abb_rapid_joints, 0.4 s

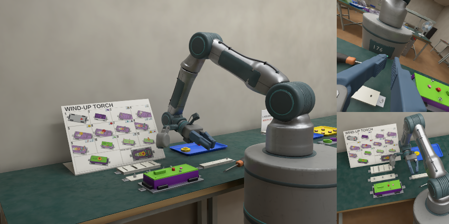R joints -4 56 98 7 98 -2, 354 49 907, -95 5 -31, 3 100 8, 16. Torso joints 181. Base. Camera -553 1026 1245, 75 -64 -15, -65 -76 -2
MoveAbsJ [-3.8,55.6,98.2,6.5,97.9,-1.5], vmax, fine, tool0;
g_MoveTo 15.9;
Set_torso [181.5];
Set_base [0.0,0.0,0.0];

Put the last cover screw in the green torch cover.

MoveAbsJ [6.6,60.2,92.0,-3.5,99.5,-7.6], vmax, fine, tool0;
Set_base [0.1,-0.2,0.0];
